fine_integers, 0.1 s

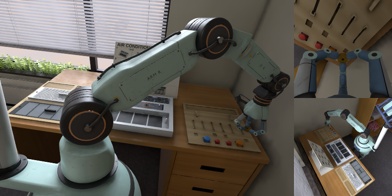R 252 -580 65, 0 -1 -100, 13 -99 1, 22, tips 0 -20 132, 16 9 132, -16 9 132. Base. Camera -364 -177 562, 84 7 -54, 13 -99 7
25247,-58025,6535,31208,2086,60,2192,0,-1969,13187,1605,882,13221,-1643,930,13212,0,0,0

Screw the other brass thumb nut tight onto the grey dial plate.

26037,-55305,8035,30545,6954,-27,701,0,-1715,13053,1210,690,13029,-1181,666,12936,-8,3,-1
